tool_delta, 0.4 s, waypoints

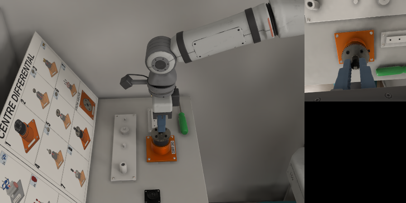R 11 696 710, 0 100 0, -4 0 100, 14. Base. Camera 794, -1 65 76, 100 2 0

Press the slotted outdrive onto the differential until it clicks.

R500500518500500500487 B500500500
